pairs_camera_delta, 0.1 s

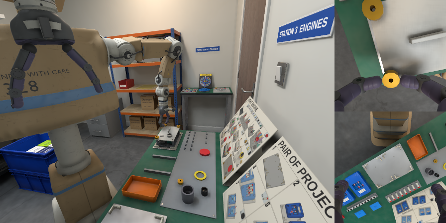R -223 -40 325, 6 94 34, 75 -27 60, 126, tips 0 -74 146, 0 74 147. L -15 95 1037, 6 94 34, -45 33 -83, 24, tips 0 22 130, 0 -19 130. Base. Camera 1287, -7 -94 -34

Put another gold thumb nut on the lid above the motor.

R: position x=+0 y=+0 z=+0 rotation rx=+0.0 ry=+0.0 rz=+0.0 | L: position x=+0 y=-4 z=-1 rotation rx=-1.5 ry=-23.5 rz=-8.7 grip=+3 thumb thumb_x=+0 thumb_y=+2 thumb_z=+0 index index_x=+0 index_y=-2 index_z=+0 | base forward=+0 left=+0 turn_left=+0.0
